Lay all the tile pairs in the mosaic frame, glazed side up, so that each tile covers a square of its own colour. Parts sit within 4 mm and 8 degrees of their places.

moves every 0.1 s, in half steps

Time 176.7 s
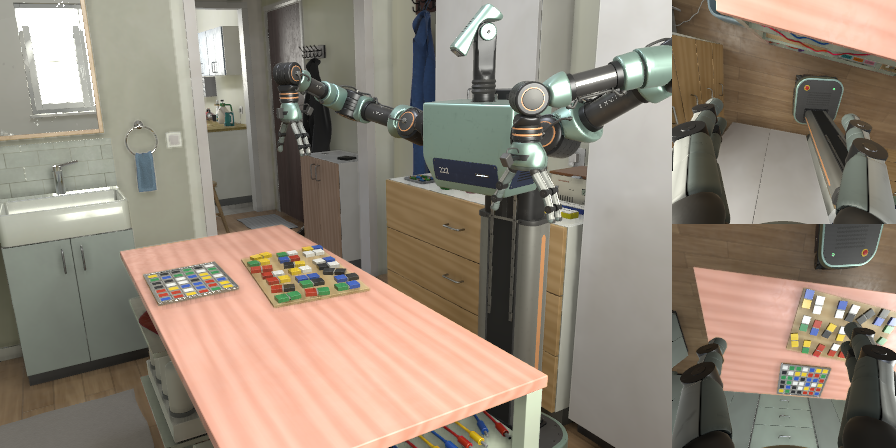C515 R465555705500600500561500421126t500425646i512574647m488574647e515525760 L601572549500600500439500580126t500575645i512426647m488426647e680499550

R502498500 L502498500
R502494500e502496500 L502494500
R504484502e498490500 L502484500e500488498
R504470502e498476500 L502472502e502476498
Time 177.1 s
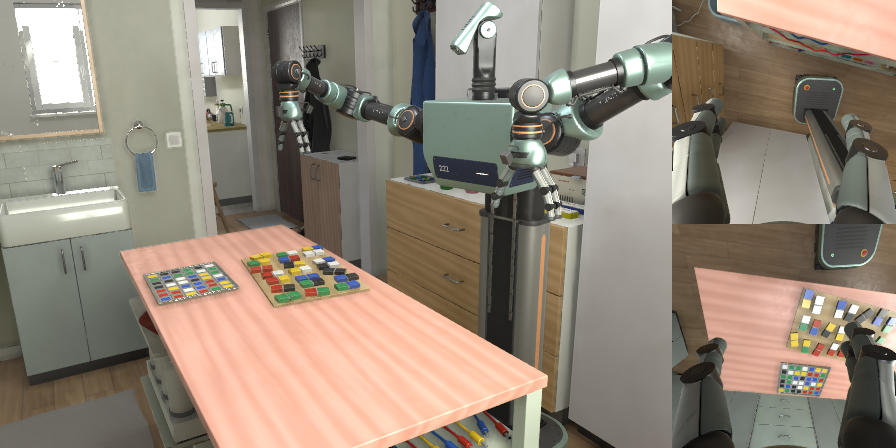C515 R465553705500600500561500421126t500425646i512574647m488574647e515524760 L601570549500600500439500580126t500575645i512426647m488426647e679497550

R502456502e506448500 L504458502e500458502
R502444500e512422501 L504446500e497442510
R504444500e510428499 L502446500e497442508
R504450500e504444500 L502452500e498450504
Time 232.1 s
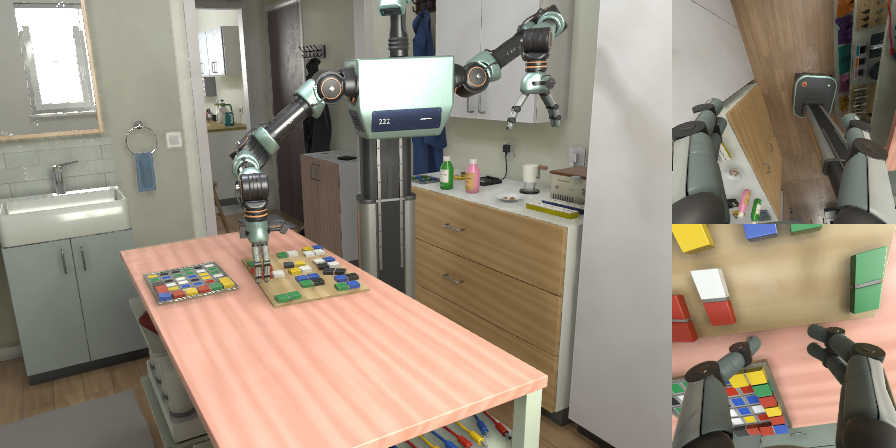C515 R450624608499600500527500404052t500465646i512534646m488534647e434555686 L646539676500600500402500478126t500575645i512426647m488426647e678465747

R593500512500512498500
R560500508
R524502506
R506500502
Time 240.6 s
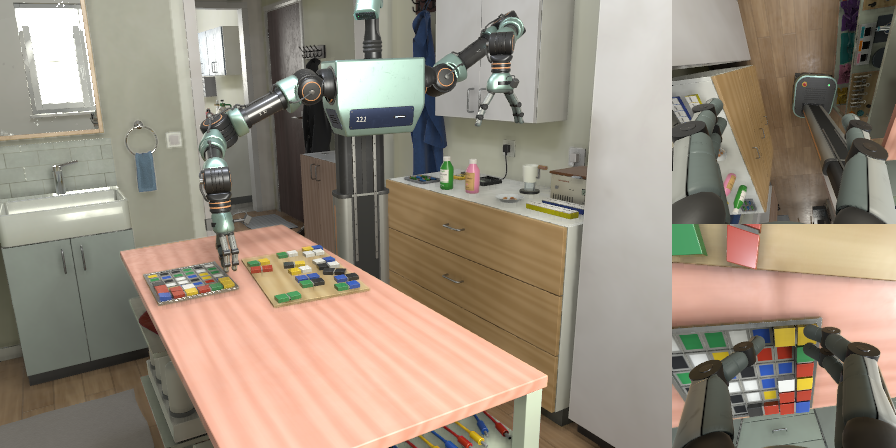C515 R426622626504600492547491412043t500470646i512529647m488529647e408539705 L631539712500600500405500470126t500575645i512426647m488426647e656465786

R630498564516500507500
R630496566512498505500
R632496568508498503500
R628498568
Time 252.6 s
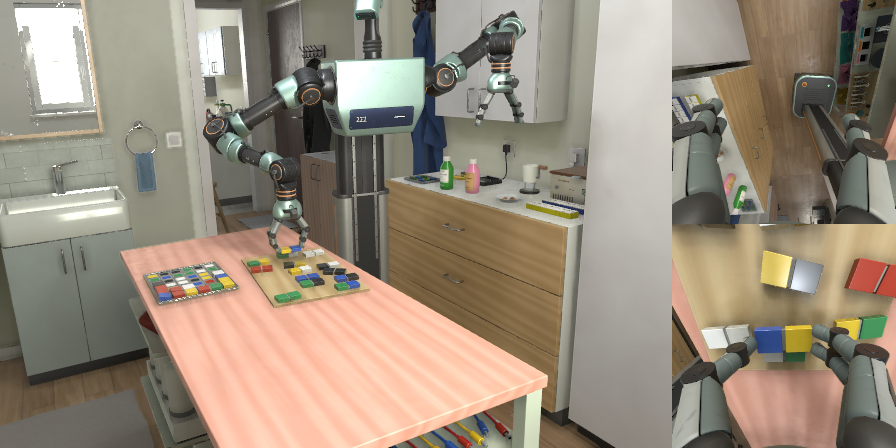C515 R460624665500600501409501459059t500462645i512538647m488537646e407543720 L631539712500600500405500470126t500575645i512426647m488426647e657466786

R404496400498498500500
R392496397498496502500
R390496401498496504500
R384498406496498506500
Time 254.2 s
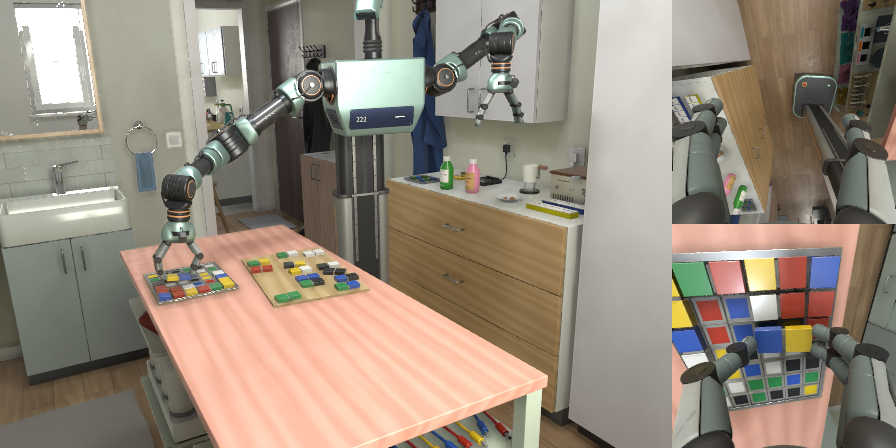C515 R390624616490599494412488455059t500462645i512538647m488537646e417547694 L631539712500600500405500470126t500575645i512426647m488426647e657466786

hold
hold
R500498502
R500504502
R502512502
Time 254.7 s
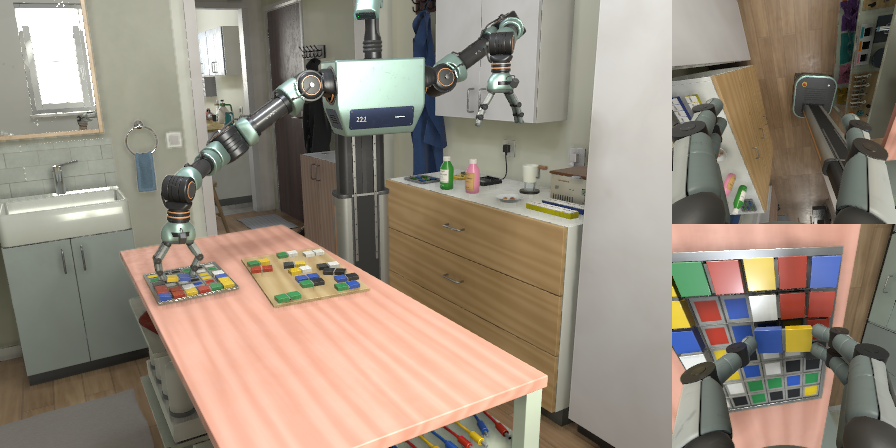C515 R390626616489599494412488455059t500462645i512538647m488537646e417548694 L631539712500600500405500470126t500575645i512426647m488426647e657466786

R502518502
R502516502
R502510502
hold
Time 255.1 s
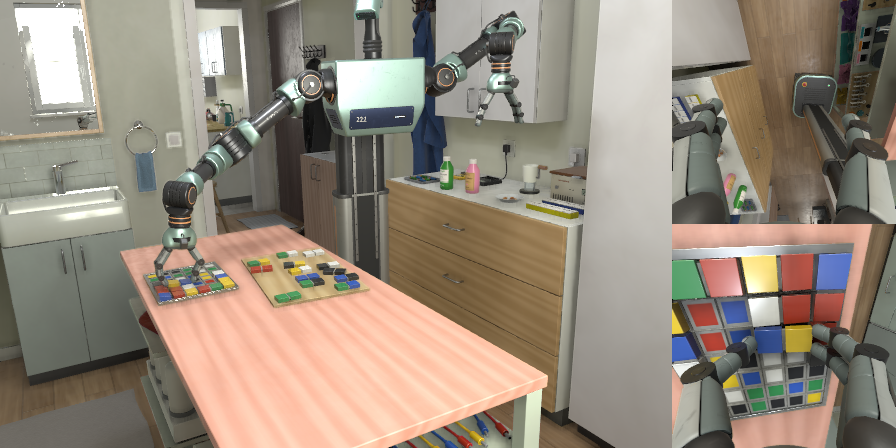C515 R390629616489599494412488455059t500462645i512538647m488537646e419550693 L631539712500600500405500470126t500575645i512426647m488426647e657466786

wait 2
R500498502t500505500i500496500m500496500
Rt500501500i500499500m500499500
R500496502t500499500i500502500m500502500
R500490504t500497500i500503500m500503500
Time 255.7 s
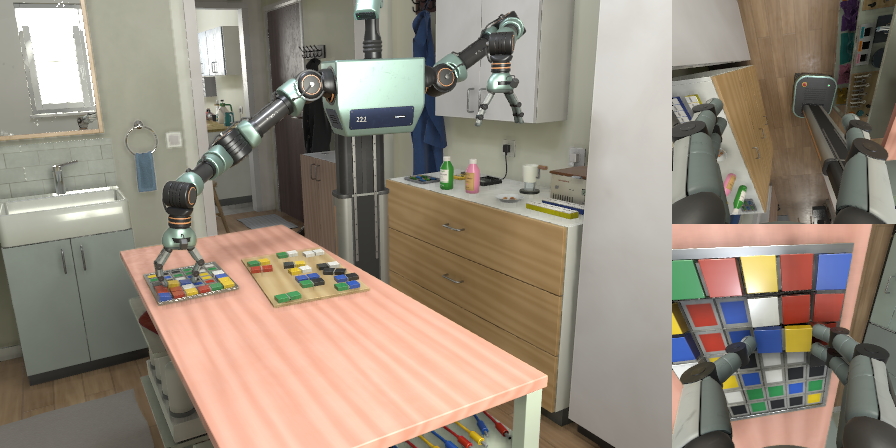C515 R390629616489599494412488455061t500460646i512538647m488538647e419550693 L631539712500600500405500470126t500575645i512426647m488426647e657466786

R502480504t500496500i500504500m500504500
R508474504500496500500t500494500i500505500m500505500
R529472514502486500500t500496500
R556472526502474500500
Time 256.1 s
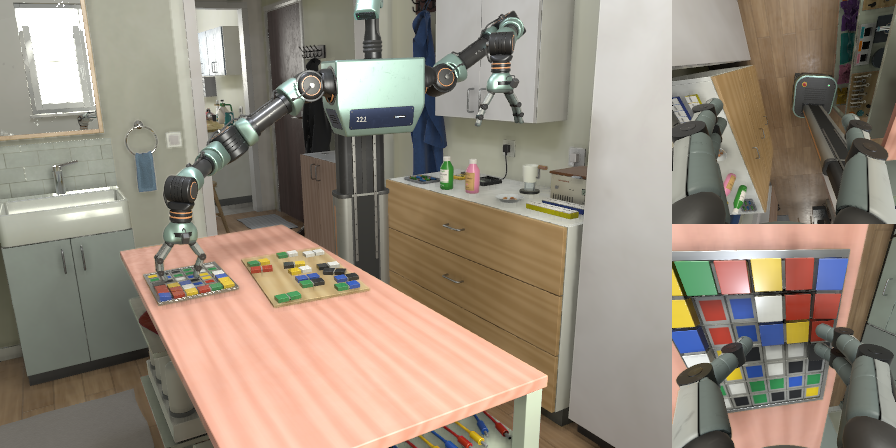C515 R393625617489599494414488451071t500455646i512543647m488543647e416547696 L631539712500600500405500470126t500575645i512426647m488426647e657466786

R591480544506460498500
R617488557508448497500
R628494566508444493500
R632496570509440491500
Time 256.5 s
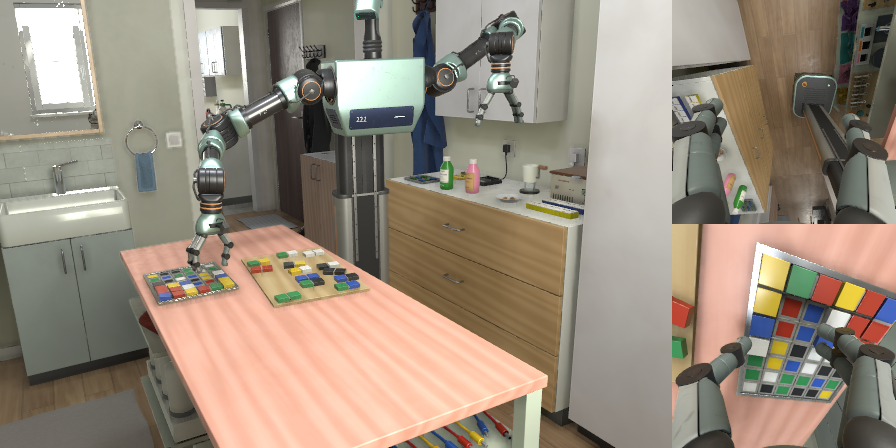C515 R414622627492600496435492425072t500455646i512544647m488544647e407538705 L631539712500600500405500470126t500575645i512426647m488426647e657466786

R630498574509440491500
R625500578509440491500
R623498584506438492500
R619498586504440494500
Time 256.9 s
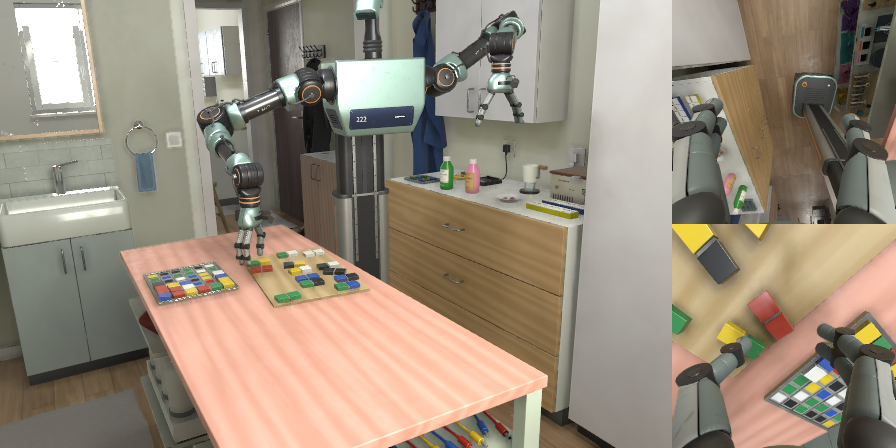C515 R441622644499600499473499404072t500455646i512544647m488544647e405533708 L631539712500600500405500470126t500575645i512426647m488426647e656465786

R617500590502440496500
R610504591500442498500
R597506584500446500500
R587508580500452500500
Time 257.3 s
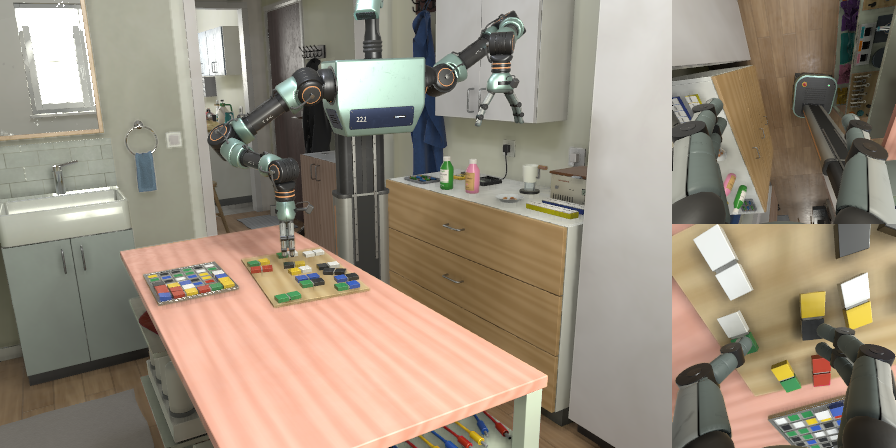C515 R464623662500600499515499401072t500455646i512544647m488544647e412552721 L631539712500600500405500470126t500575645i512426647m488426647e657466786

R574508569500460500500
R566512566502462500500
R553512553502470500500
R532508534502482498500
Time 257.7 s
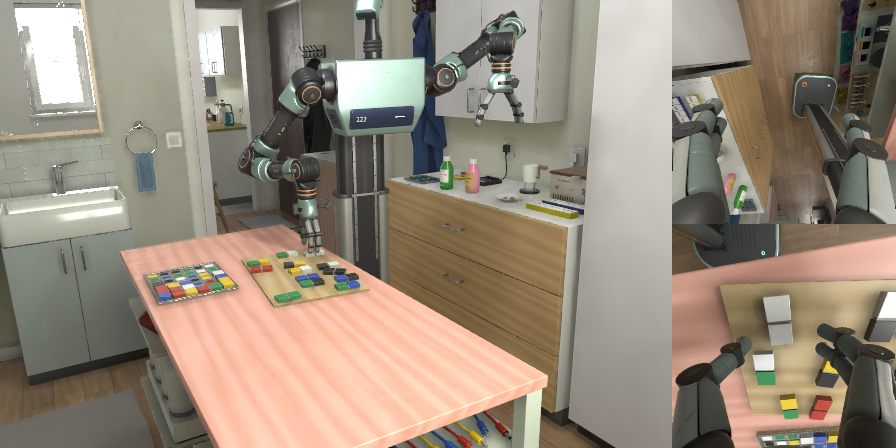C515 R478625675500600500540500409072t500455646i512544647m488544647e432571740 L631539712500600500405500470126t500575645i512426647m488426647e656465786

R511504515
R500502502500498500500
hold
R498500500
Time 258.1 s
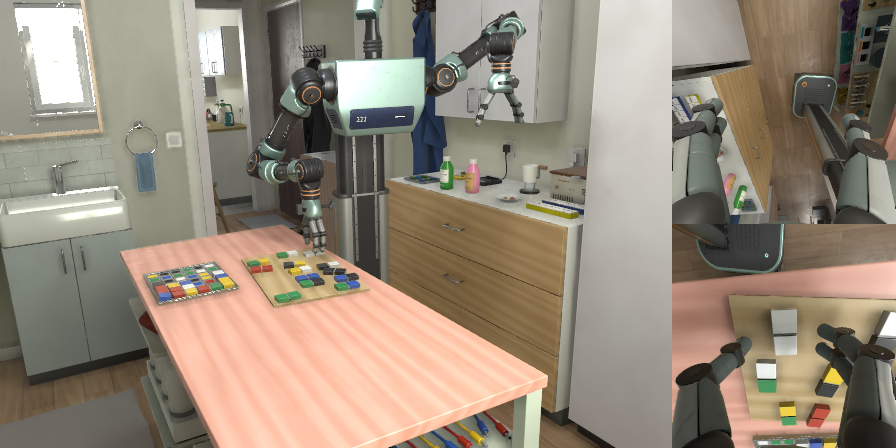C515 R479626677500600500544500410072t500455646i512544647m488544647e435573743 L631539712500600500405500470126t500575645i512426647m488426647e657465786

hold
Rt500505500i500495500m500495500
R500500502
R500502500t500505500i500495500m500495500
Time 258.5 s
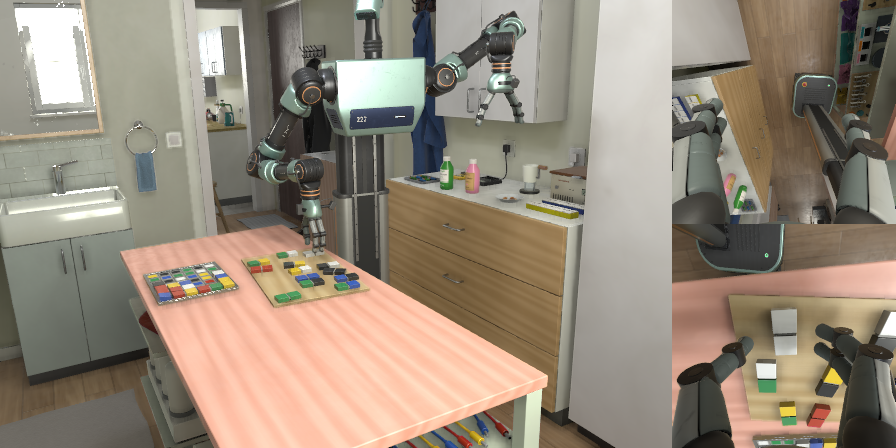C515 R479626677500600500543500410066t500458646i512541647m488541647e435573743 L631539712500600500405500470126t500575645i512426647m488426647e657465786

Rt500505500i500495500m500495500
Rt500505500i500495500m500495500
R498500500t500505500i500495500m500495500
R498504500t500505500i500495500m500495500
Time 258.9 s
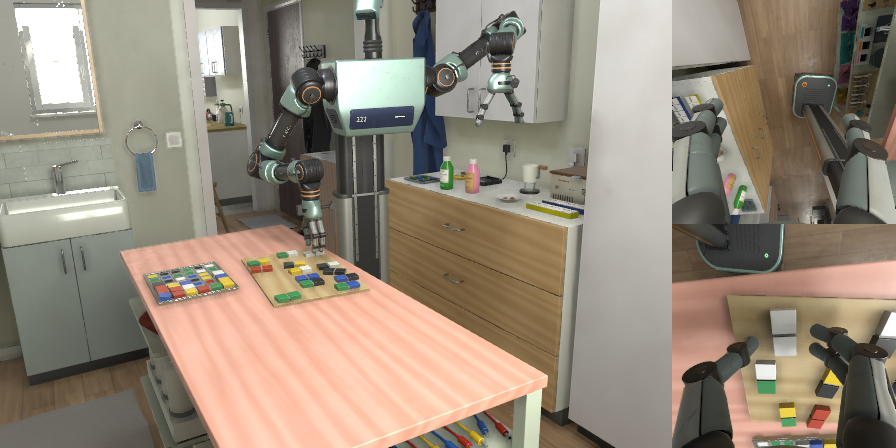C515 R479626677500600500543500410056t500463646i512536647m488536647e436573743 L631539712500600500405500470126t500575645i512426647m488426647e657465786

R500512502t500505500i500495500m500495500
R500518502t500505500i500495500m500495500
R498516502t500505500i500495500m500495500
R498510502t500505500i500495500m500495500
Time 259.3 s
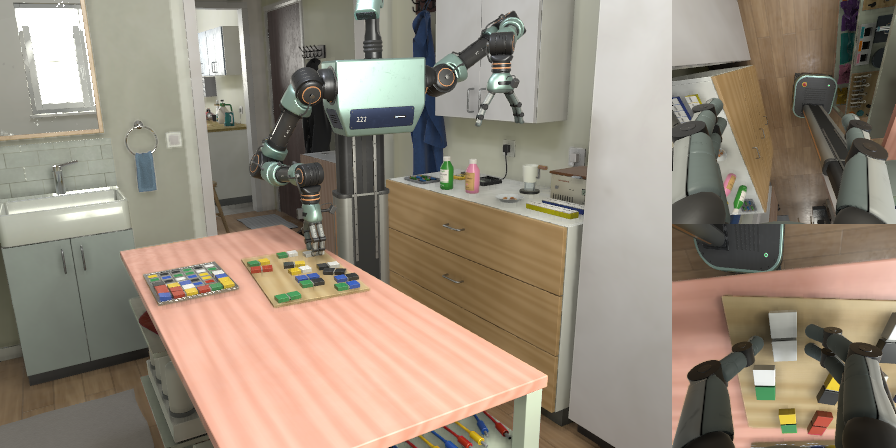C515 R479630677500600500543500410045t500469646i512531647m488530647e438574744 L631539712500600500405500470126t500575645i512426647m488426647e657465786

R500504500t500506500i500495500m500495500
Rt500506500i500495500m500495500
Rt500506500i500495500m500495500
Rt500506500i500495500m500495500
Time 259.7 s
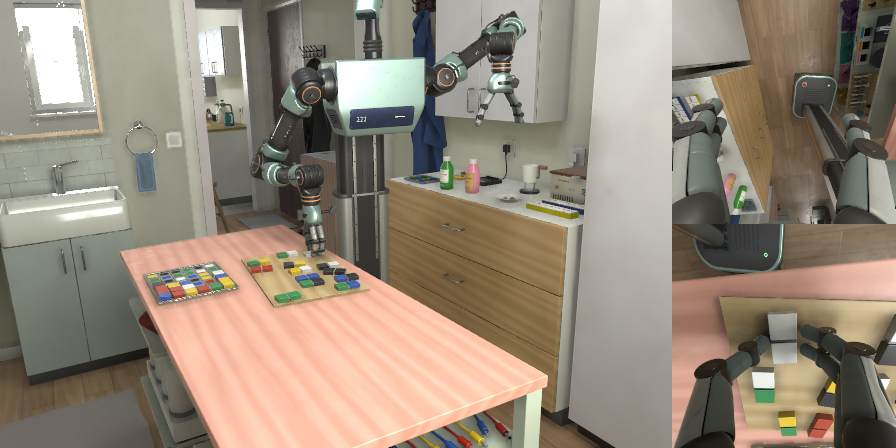C515 R479630677500600500543500410032t500476646i512525647m488525647e438575745 L631539712500600500405500470126t500575645i512426647m488426647e657465786

Rt500506500i500495500m500495500
Rt500506500i500495500m500495500
Rt500502499i500498499m500499499
Rt500505498i500496499m500496499
Rt500509497i500494498m500494498
R498496502t500510496i500493498m500493498
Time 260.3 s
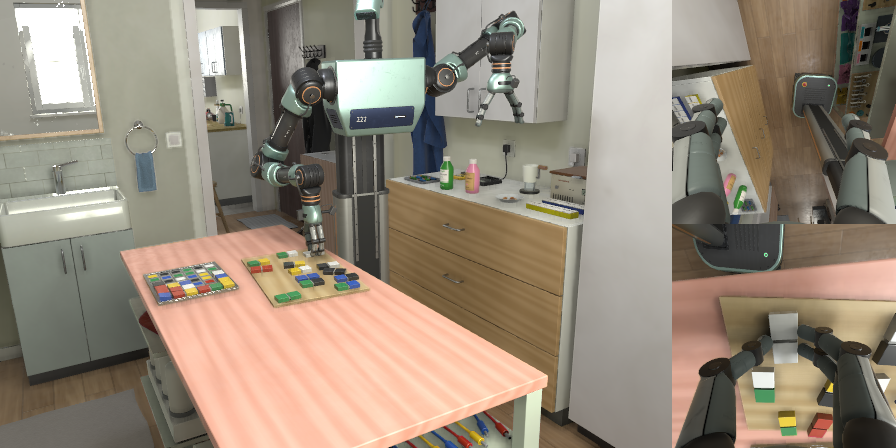C515 R479630677500600500543500410026t500479646i512522647m488522647e438575745 L631539712500600500405500470126t500575645i512426647m488426647e657465786

R498488502i500492498m500492498
R496480500
R490474493t500509497
R477472481
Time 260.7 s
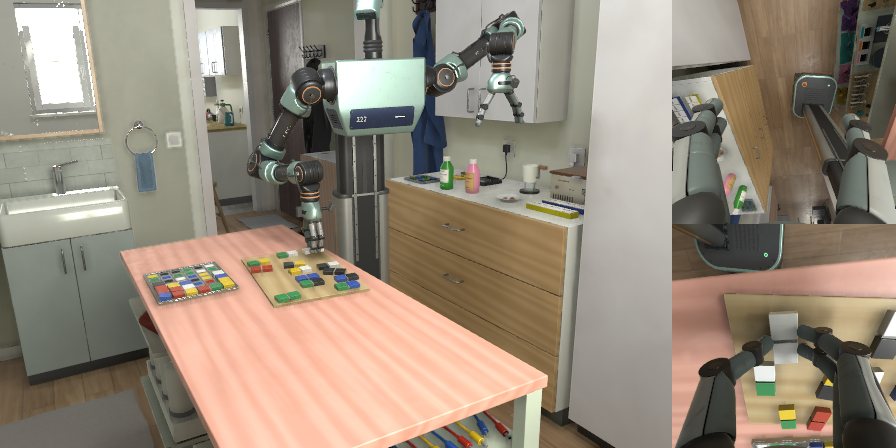C515 R479627676500600500543500410025t500480645i512522647m488522647e434573742 L631539712500600500405500470126t500575645i512426647m488426647e657465786

R454478461
R437484446
R422490433
R409494418
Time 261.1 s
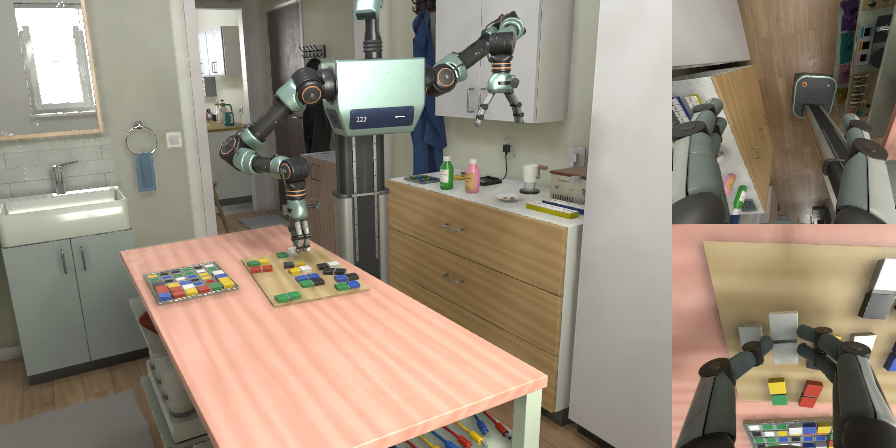C515 R467623665500600500543500410025t500480645i512522647m488522647e414556725 L631539712500600500405500470126t500575645i512426647m488426647e657466786

R402496410
R398496405498498500500
R396498409
R391498413496498498500
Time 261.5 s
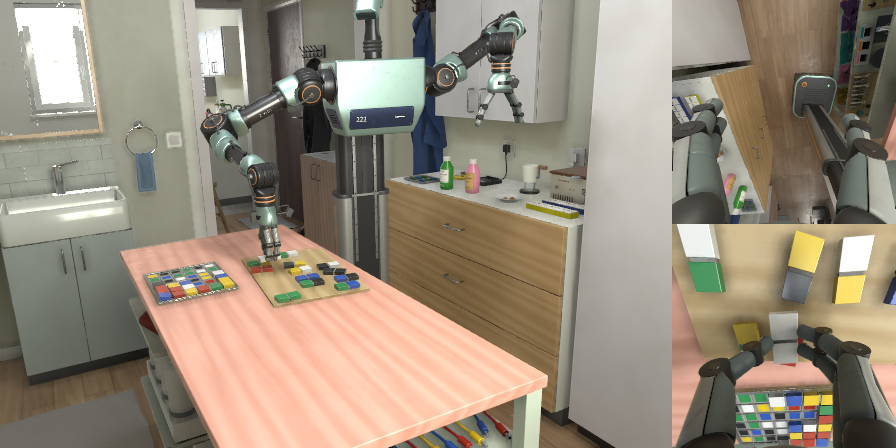C515 R445623646500600500544500410025t500480645i512522647m488522647e406539710 L631539712500600500405500470126t500575645i512426647m488426647e657466786

R387498421490498495500
R382498428486498495500
R377498442484498493500
R373498452482500493500
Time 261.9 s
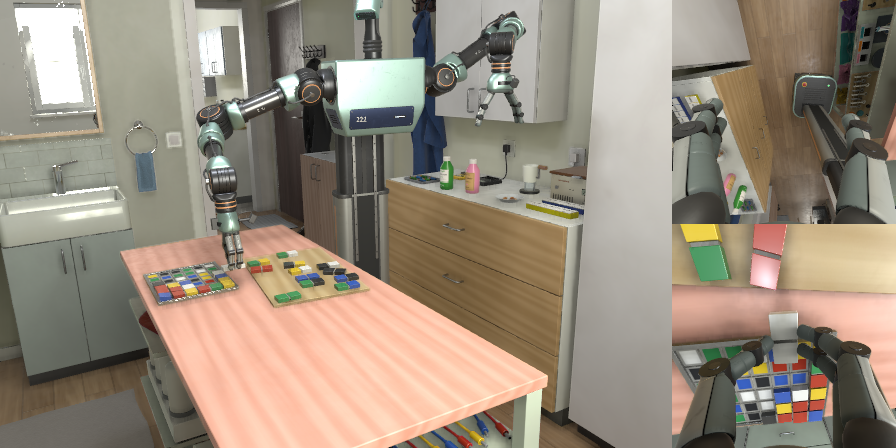C515 R421623630505600492545491411025t500480645i512522647m488522647e405531705 L631539712500600500405500470126t500575645i512426647m488426647e657466786

R364500463484500493500
R365502477486498495500
R380502492488498497500
R400502502
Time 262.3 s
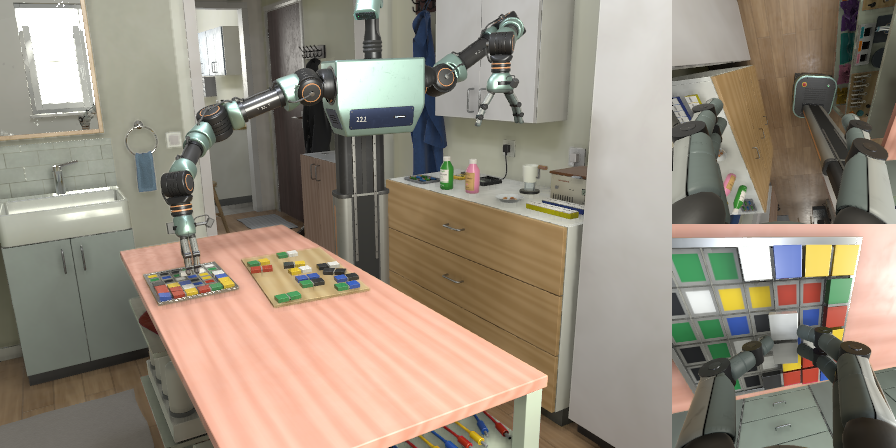C515 R394624624510598483545480413025t500480645i512522647m488522647e405532704 L631539712500600500405500470126t500575645i512426647m488426647e657466786

R438502504498500500500
R472502504
R494498504
hold
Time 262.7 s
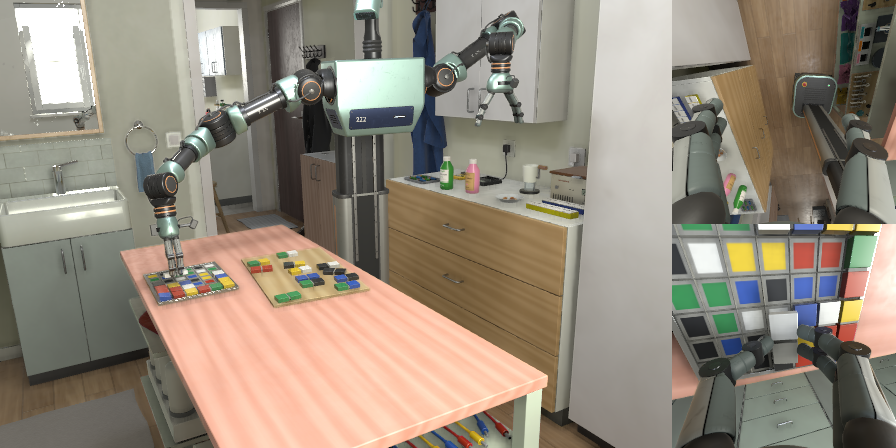C515 R385625624510598482545479413025t500480645i512522647m488522647e407536703 L631539712500600500405500470126t500575645i512426647m488426647e657466786

hold
hold
R502508504
R502518504498500500500
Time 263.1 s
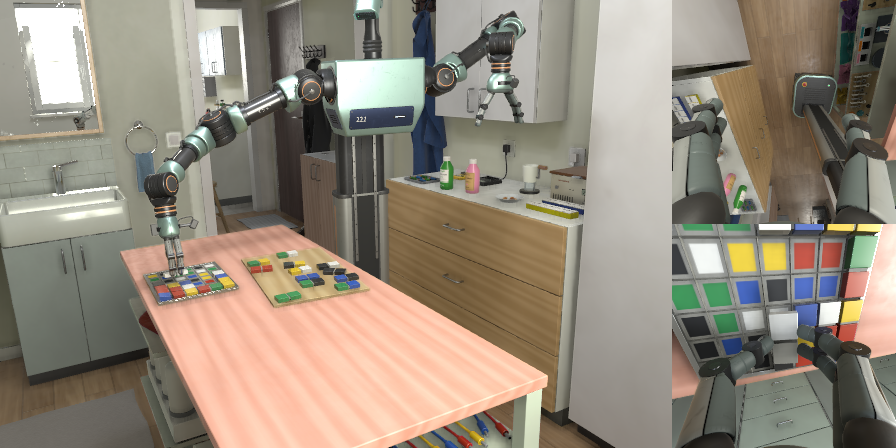C515 R385625624510598482545479413025t500480645i512522647m488522647e407536703 L631539712500600500405500470126t500575645i512426647m488426647e657466786

R502520502
R500514502
R502506502
hold
